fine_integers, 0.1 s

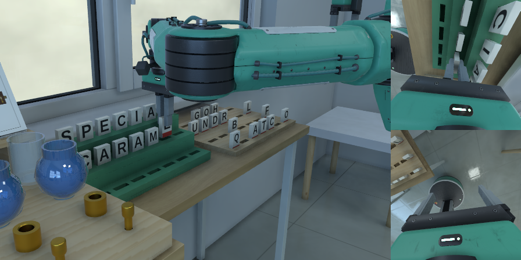R 467 -236 266, 0 0 -100, 0 -100 0, 110. L 496 474 81, 0 0 -100, 97 23 0, 11. Base. Camera -266 1002 369, 73 -60 -32, -63 -78 2
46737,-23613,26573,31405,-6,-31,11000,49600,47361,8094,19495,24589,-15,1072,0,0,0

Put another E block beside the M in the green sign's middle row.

46735,-23600,26575,31415,-7,-34,11000,49685,47312,6980,19495,24586,17,0,0,1,3
